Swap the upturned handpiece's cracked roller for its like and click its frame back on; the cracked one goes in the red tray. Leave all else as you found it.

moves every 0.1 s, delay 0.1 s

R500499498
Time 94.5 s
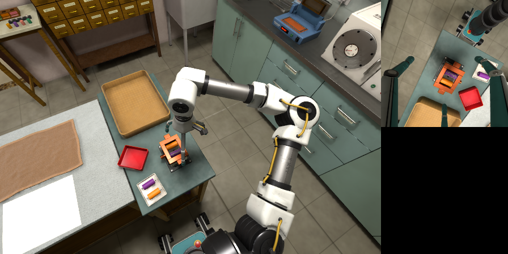C560 R495678333500600500410500456175t500404700i583548700m417548700e582620328

R499500498500493500500
R499501497500481500500
R498503496500470500500t500503501i496498501m504498501
R498505495500463500500t500508502i490494503m510494503
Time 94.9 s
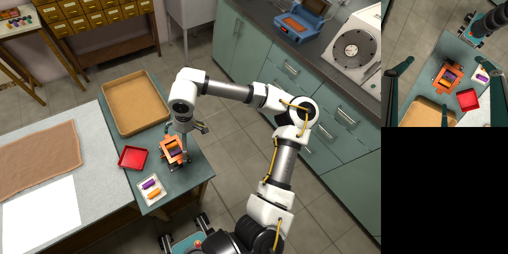C560 R495679333500600500418500442175t500404700i582548700m418548700e582621329

R498505495500460500500t500503501i497498501m503498501
R498505496501458500500t500507502i492495503m508495503
R499505496500458500500t500497499i505503498m495503498e501507502
R498505495500458500500t500496498
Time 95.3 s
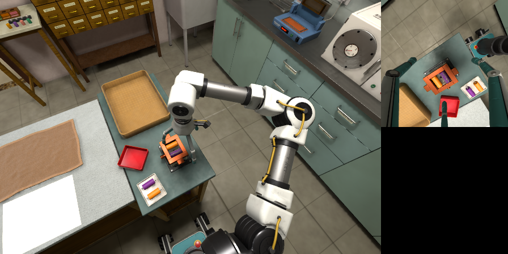C560 R495681332500600500453500412162t500411702i575543702m425543702e582624330

R498505495500458500500t500497499i503502499m497502499
R498505495500458500500t500506501i492495502m508495502
R498505495500458500500t500501500i499500500m501499500
R498505495500458500500t500507501i491495502m509495502
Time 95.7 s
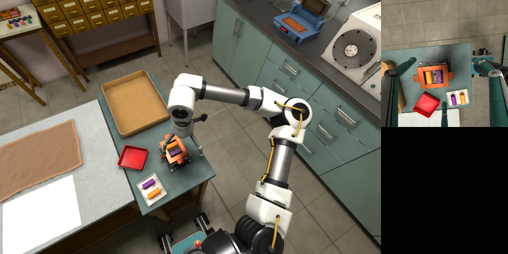C560 R494683331500600500500500400161t500411701i575543702m426543702e581627331

R498505495500460500500t500497499i505503498m495503498
R498504496501462500500t500502500i497498500m503499500
R499503497500471500500t500496498i506504497m494504497e501506501
Rt500498499
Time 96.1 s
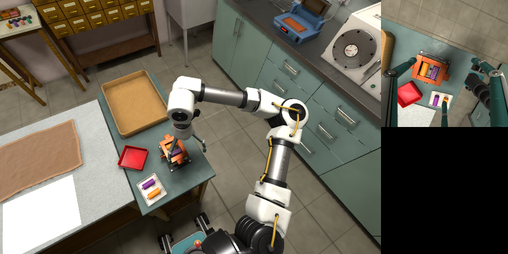C560 R494685330500600500542500409161t500411700i575543701m425543701e580629332

R500500498500493500500
Ri502501500m498501500
hold
R499499498
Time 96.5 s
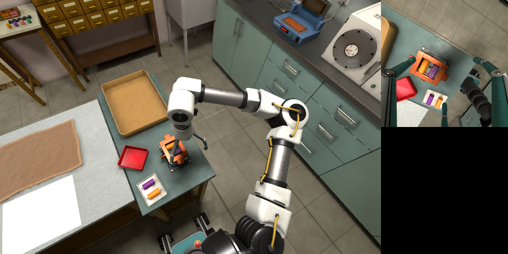C560 R494685330500600500547500412171t500409699i579546700m421546700e581629332

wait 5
R499498498
R499497497
hold
hold
hold
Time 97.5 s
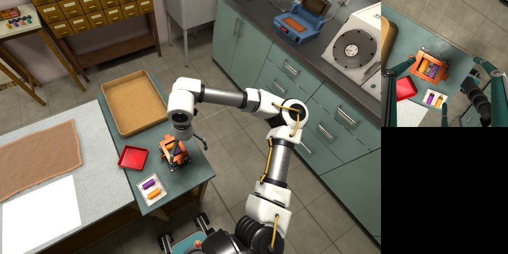C560 R494684329500600500547500412171t500409699i579546700m421546700e580629332

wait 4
R496502502t500502500i499499500m501499500
R491505506501500500500t500508502i490494503m510494503
R483511513t500502500i499499500m501499500
R475515519t500505499i496498499m504498499
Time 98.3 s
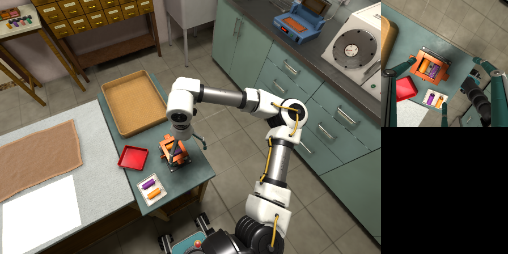C560 R492685331500600500547500412159t500414701i574543701m426543701e578629333

R470519524t500508499i495497498m505497498
R468521526t500511500i492495499m508495499
R471519523t500505500i491495500m509495500
R476515519t500510501i489494502m511494502e482504505
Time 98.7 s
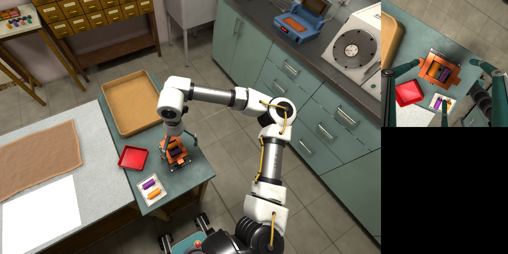C560 R483692339500600500547500412143t500423700i568539699m432539699e569632336

R483510513t500502500i499499500m501499500
R489506508i500499500m501500500
R494503504t500512500i484490500m516491500
Rt500502500i499500500m500500499
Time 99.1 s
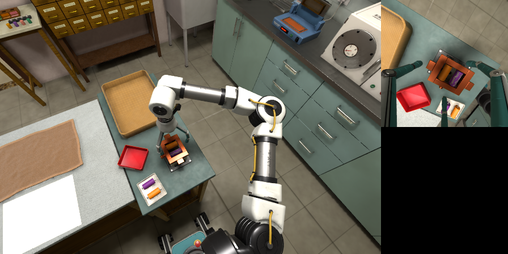C560 R477696344500600500547500412132t500426700i563536700m438536700e565633338

Rt500508500i492496500m508495500
R499498499500499500500t500494499i509505499m491505499
Ri505503499
R500499499
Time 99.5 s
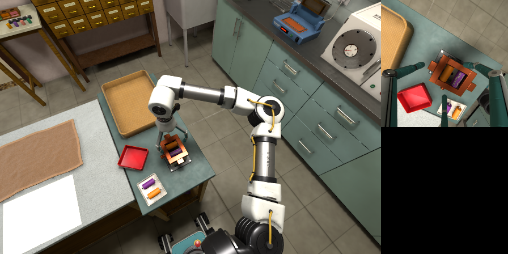C560 R477696345500600500548500412121t500432700i558533700m442533700e565633338

hold
R500499498
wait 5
R500502499
R500505499
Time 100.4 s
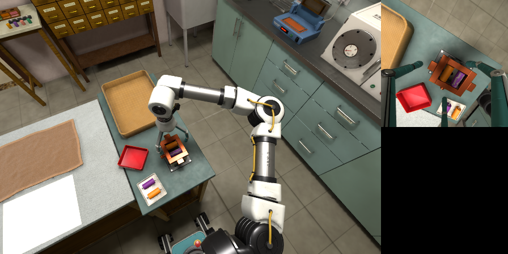C560 R477697344500600500548500412129t500429699i561535700m438536700e565633338

R500511499500501500500
R500515498
R499516498
R499514498
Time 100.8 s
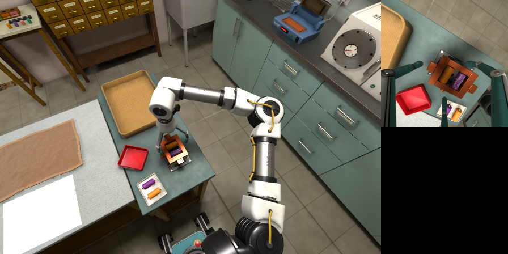C560 R477700344500600500547500412129t500429699i561535700m438536700e565635338

R499510499
R500507499
hold
hold
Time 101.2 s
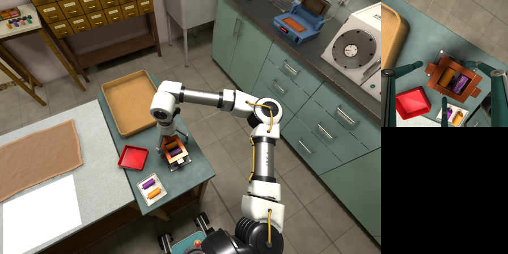C560 R477704345500600500547500412129t500429699i561535700m438536700e565637338

hold
Rt500504500i498499500m502499500
Rt500509500i493496500m507496500
Rt500513500i490494500m510494500
